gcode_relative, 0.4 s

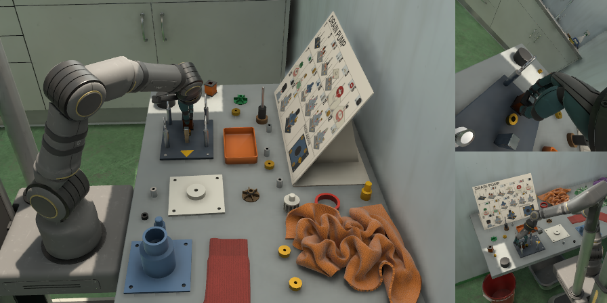R 320 334 44, -1 1 -100, 1 100 1, 23, tips 12 23 104, 17 58 105, 3 59 105. Base. Camera 410 -754 809, 1 77 -63, 100 -3 -1

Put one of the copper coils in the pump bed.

G91 G1 X0.0 Y-0.2 Z-1.6 A0.0 B0.0 C0.0 S22.5
M100 (thumb) -1.4 -8.0 2.4
M100 (index) 0.2 7.2 2.2
M100 (middle) -0.1 2.7 1.1
